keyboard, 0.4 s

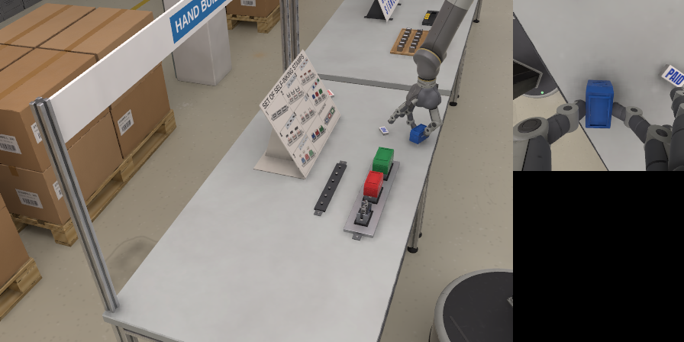R 503 1115 1664, 0 100 0, -64 0 77, 30, tips 0 -27 175, 30 106 171, 0 26 178, -30 106 171. Base. Camera 2028, -4 60 80, 100 7 0

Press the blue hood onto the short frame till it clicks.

> a27 r60 s42 q4 x15 index 0 -2 2 ring 0 -5 3
